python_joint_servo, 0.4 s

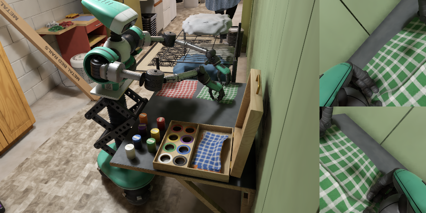R joints 88 4 -97 63 -133 57 -111, 630 92 15, 4 4 -100, 99 13 4, 18, tips 15 29 124, 21 61 125, 4 64 125, -12 60 122, -28 62 109. L joints 80 51 -83 71 84 -39 -2, 661 287 15, 4 -4 -100, -93 36 -5, 14, tips 16 -33 124, 21 -62 125, 4 -63 125, -13 -61 121, -27 -63 109. Torso joints 219. Base. Camera 725 -1252 837, -28 79 -55, 96 28 -8
right.servo_j([1.531, 0.066, -1.691, 1.107, -2.316, 0.988, -1.942])
right.gripper.move(0.018)
right.move_thumb(0.015, 0.029, 0.124)
right.move_index(0.021, 0.061, 0.125)
right.move_middle(0.004, 0.064, 0.125)
right.move_ring(-0.012, 0.060, 0.122)
right.move_little(-0.028, 0.062, 0.109)
left.servo_j([1.399, 0.889, -1.451, 1.237, 1.472, -0.683, -0.042])
left.gripper.move(0.014)
left.move_thumb(0.016, -0.033, 0.124)
left.move_index(0.021, -0.062, 0.125)
left.move_middle(0.004, -0.063, 0.125)
left.move_ring(-0.013, -0.061, 0.121)
left.move_little(-0.027, -0.063, 0.109)
torso.move(0.219)
base.move(0.000, 0.000, 0.000)

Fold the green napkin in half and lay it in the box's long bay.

right.servo_j([1.530, 0.065, -1.695, 1.108, -2.329, 0.984, -1.932])
right.gripper.move(0.009)
right.move_thumb(0.015, 0.031, 0.124)
right.move_middle(0.004, 0.063, 0.126)
right.move_ring(-0.012, 0.061, 0.122)
right.move_little(-0.028, 0.063, 0.109)
left.servo_j([1.397, 0.886, -1.451, 1.231, 1.474, -0.680, -0.046])
left.gripper.move(0.010)
left.move_thumb(0.015, -0.032, 0.125)
left.move_index(0.022, -0.062, 0.125)
left.move_middle(0.004, -0.061, 0.125)
left.move_ring(-0.013, -0.063, 0.122)
left.move_little(-0.028, -0.065, 0.109)
